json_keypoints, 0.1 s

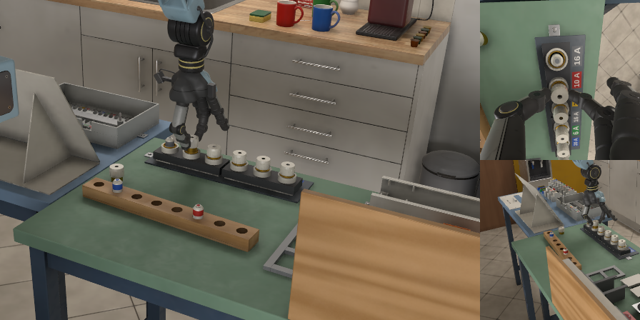R 855 62 82, 7 0 -100, 100 0 7, 27, tips 0 -27 176, 30 94 176, 0 23 178, -30 103 174. Camera -410 -792 742, 79 45 -43, 51 -86 5
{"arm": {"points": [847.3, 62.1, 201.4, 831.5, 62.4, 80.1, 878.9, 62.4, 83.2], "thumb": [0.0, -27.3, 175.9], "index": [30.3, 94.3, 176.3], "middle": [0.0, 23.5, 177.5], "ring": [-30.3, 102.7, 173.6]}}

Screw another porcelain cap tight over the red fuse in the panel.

{"arm": {"points": [847.0, 65.4, 203.2, 840.0, 67.3, 82.3, 871.2, 59.5, 84.7], "thumb": [0.0, -16.0, 172.3], "index": [30.3, 94.4, 176.2], "middle": [0.0, 8.8, 171.9], "ring": [-30.3, 107.6, 170.2]}}
